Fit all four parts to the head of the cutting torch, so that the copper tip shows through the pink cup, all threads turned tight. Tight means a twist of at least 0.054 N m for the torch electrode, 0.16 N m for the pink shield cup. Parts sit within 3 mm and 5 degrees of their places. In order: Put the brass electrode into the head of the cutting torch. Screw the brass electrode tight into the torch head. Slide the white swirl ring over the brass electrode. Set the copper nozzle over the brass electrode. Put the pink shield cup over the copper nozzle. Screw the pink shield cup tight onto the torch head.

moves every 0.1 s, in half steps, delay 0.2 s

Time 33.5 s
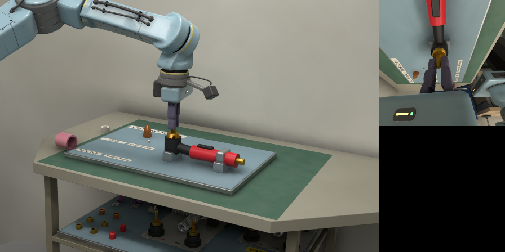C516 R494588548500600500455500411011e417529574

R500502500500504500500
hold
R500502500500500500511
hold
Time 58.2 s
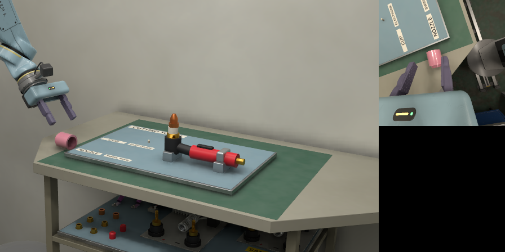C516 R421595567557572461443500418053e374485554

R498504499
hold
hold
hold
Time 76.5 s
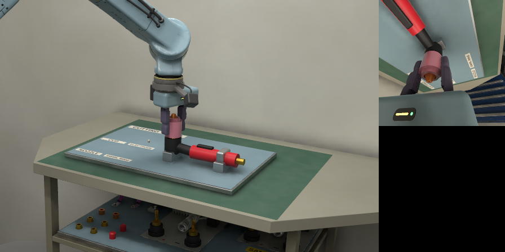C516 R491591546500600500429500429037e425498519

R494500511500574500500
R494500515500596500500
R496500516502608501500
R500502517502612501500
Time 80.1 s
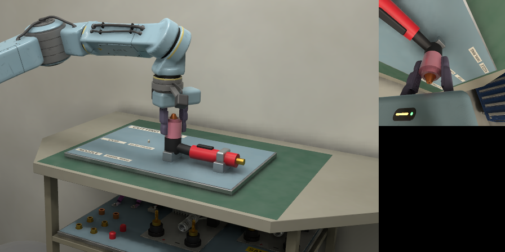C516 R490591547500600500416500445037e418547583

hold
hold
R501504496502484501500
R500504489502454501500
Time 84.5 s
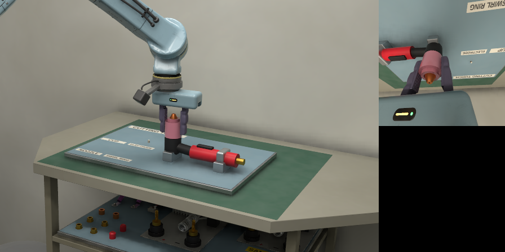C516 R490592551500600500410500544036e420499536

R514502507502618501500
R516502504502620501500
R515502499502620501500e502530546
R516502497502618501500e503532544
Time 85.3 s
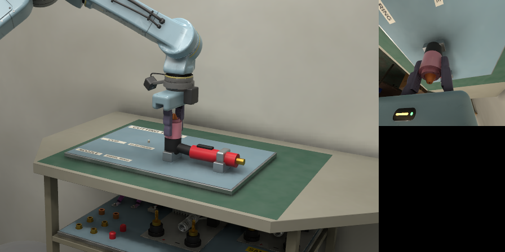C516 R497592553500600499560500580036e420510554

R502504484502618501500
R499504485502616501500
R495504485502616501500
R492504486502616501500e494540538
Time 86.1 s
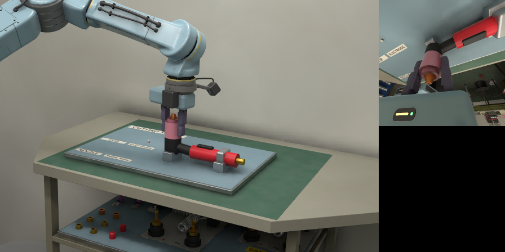C516 R497591546500600500567500426036e420525569

R483506500500616500500
R483506504500616500500e496560535
R485506507500608500500e494562534
R488506508500590500500e497552525
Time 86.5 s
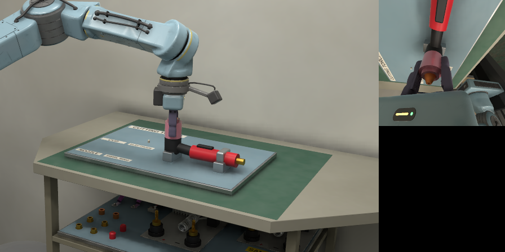C516 R493591545500600500474500404036e418538579

R492506505502564501500e499536515
R497504503502532501500
R499504502502512501490
R499504502
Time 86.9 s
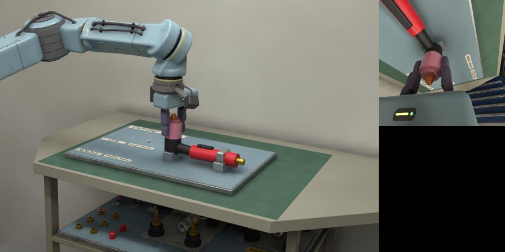C516 R491591546500600500427500432038e418545582

hold
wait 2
R499504502500504500511
hold
hold
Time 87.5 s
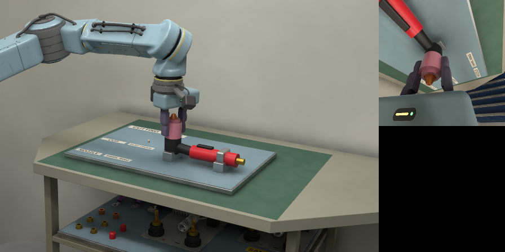C516 R491591546500600500426500433037e418545582

hold
hold
hold
R497500497
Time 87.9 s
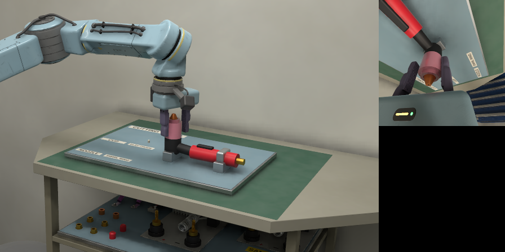C516 R491592546500600500425500434048e418546582

R495496496502500501504
R497488497
R499476497500500500510
R501456496
R503440493500500500512
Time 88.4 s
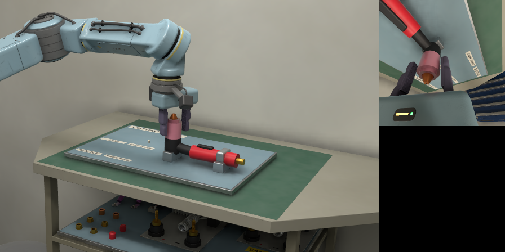C516 R490591546500600500424500434052e417544582

R511428483
R518426470500500500507
R524432460
R526440454
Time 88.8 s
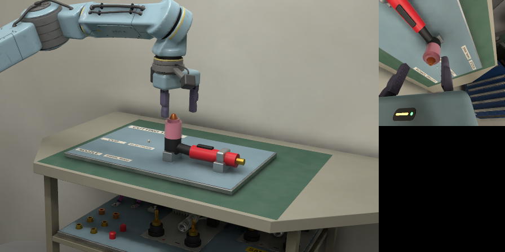C516 R491578544500600500424500434070e418536578

R520460463
R515476476
R509488488
hold
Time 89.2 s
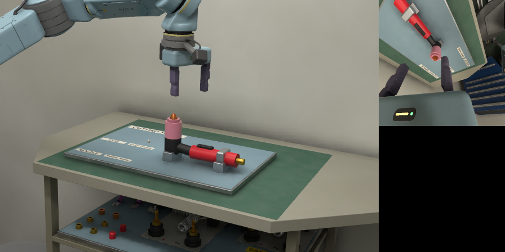C516 R496565535500600500424500435072e423527568

hold
hold
hold
hold
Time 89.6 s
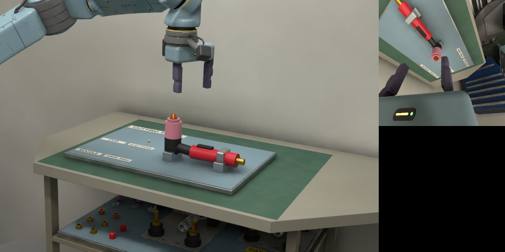C516 R497564534500600500424500434072e424526566

hold
hold
hold
hold
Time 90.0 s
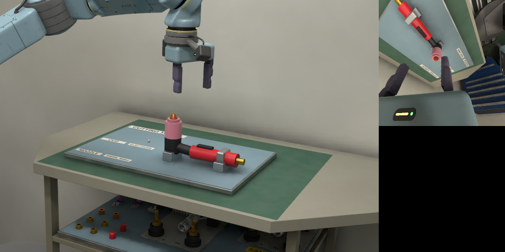C516 R497564534500600500424500435072e424526566

hold
hold
hold
hold
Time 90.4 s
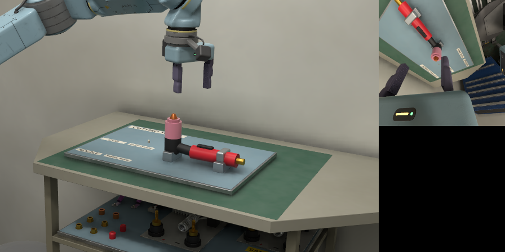C516 R497564534500600500424500435072e424526566

done
